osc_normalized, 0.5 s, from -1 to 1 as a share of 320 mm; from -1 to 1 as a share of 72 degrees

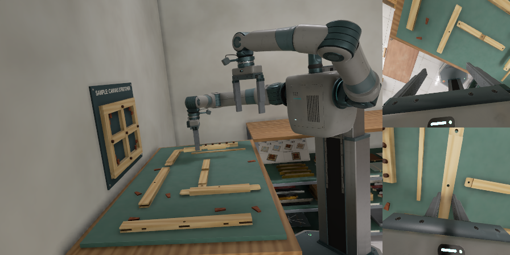R 505 -447 921, 0 0 -100, 54 84 1, 33. L 518 62 1166, 0 0 -100, 0 -100 0, 128. Base. Camera 1216 934 1314, -44 -88 -17, -88 46 -12

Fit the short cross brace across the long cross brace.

[0.223, 0.369, 0.029, 0.000, 0.001, -0.012, 1.00, 0.002, 0.001, -0.001, 0.000, 0.000, 0.000, -1.00, 0.000, 0.000, 0.000]
